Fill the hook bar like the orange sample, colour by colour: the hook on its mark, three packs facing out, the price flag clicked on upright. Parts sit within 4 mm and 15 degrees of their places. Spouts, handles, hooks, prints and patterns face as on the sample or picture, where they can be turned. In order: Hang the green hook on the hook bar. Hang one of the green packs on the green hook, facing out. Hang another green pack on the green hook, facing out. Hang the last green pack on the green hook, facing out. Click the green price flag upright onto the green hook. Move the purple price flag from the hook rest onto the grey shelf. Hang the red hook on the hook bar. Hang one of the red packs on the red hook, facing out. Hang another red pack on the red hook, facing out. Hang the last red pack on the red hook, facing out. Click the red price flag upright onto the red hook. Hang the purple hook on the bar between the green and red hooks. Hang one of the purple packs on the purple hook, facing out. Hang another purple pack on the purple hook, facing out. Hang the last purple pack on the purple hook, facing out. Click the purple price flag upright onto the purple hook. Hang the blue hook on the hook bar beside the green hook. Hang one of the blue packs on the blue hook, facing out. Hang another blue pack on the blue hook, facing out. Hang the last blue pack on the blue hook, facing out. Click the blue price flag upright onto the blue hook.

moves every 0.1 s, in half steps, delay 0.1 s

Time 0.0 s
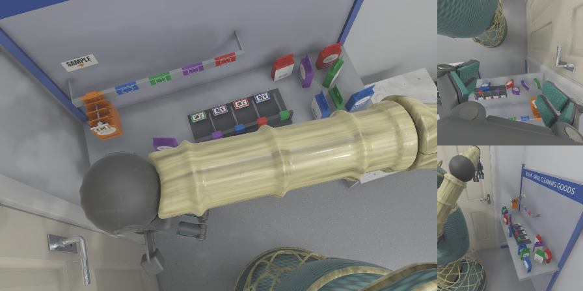C570 R472652269500600500400500509112e588616294

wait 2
R502500502 B500500502
B500500503
R502500502500502500500 B500500505
R503500505 B500500507
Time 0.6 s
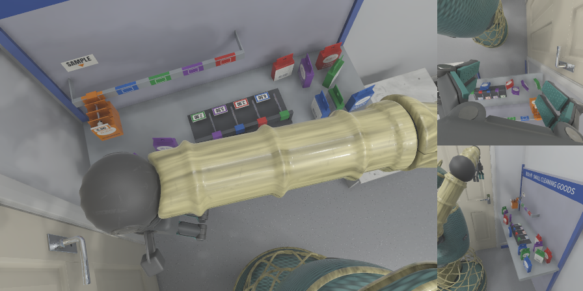C570 R472653269500600500400500509112e588616294

R505500505500502500500 B500500509
R505500507500502500500 B500500510
R506498511500502500500 B500500511
R508500513500504500500 B500500512
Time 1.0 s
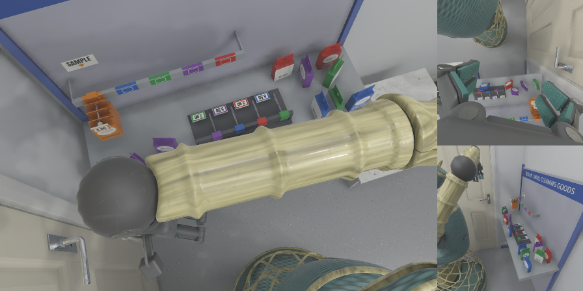C570 R471653268500600500400500507112e587616295

R510500514500506500500 B500500514
R510500516500506500500 B500500515
R510500518500504500500 B500500516
R511500520500506500500 B500500518
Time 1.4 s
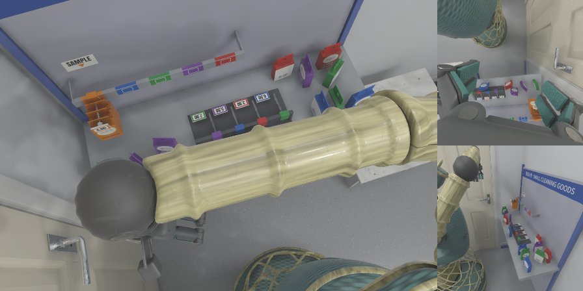C570 R471653267500600499400500507112e586616297

R513500520500506500500 B500500519
R515498520500506500500 B500500519
R515498522500508500500 B500500520
R517500525500508500500 B500500522
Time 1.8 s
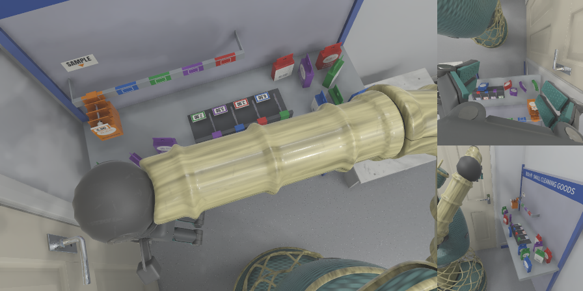C570 R470652266500600499400500506112e584616301

R516500527500508500500 B500500523
R516500527500508498500 B500500523
R518500529500508498500 B500500523
R518500529500510500500 B500500523
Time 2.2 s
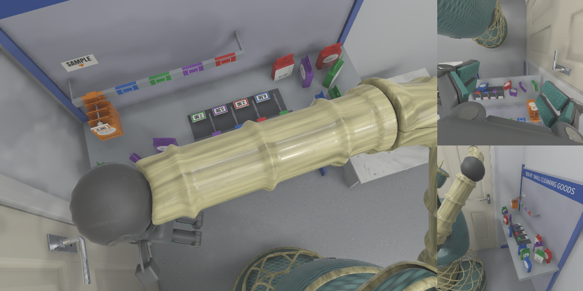C570 R470653266501600499400501505112e582617304

R520500531500510500500 B500500524
R520500529502508500500 B500500524
R518500529502510500500e529494506 B500500524
R520498529500510500500e529496506 B500500524
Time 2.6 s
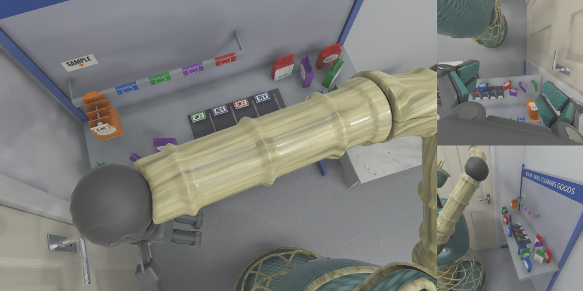C570 R470653266500600500400500505112e581617308

R520498531500508500500 B500500524
R519500533500510500500 B500500524
R520500531500510500500 B500500524
R520500529500510500500 B500500523
